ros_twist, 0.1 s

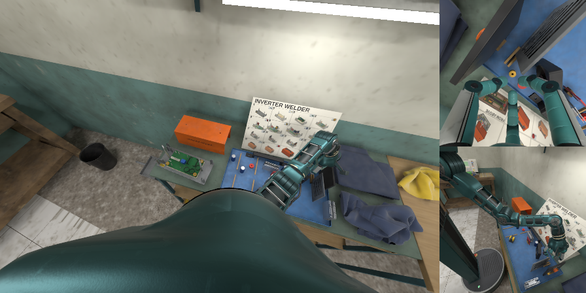R 493 -390 76, -1 -2 -100, -13 99 -1, 23, tips 0 -20 152, 17 10 153, -17 10 153. Base. Camera 98 13 760, 53 10 -84, 19 -98 0

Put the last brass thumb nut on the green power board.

twist: {linear: {x: 0.000, y: -0.001, z: -0.088}, angular: {x: 0.00, y: 0.00, z: 0.00}}
gripper: {position: 0.023}
thumb: {thumb_x: 0.000, thumb_y: 0.000, thumb_z: 0.000}
index: {index_x: 0.000, index_y: 0.000, index_z: 0.000}
middle: {middle_x: 0.000, middle_y: 0.000, middle_z: 0.000}
cmd_vel: {linear: {x: 0.000, y: 0.000}, angular: {z: 0.00}}
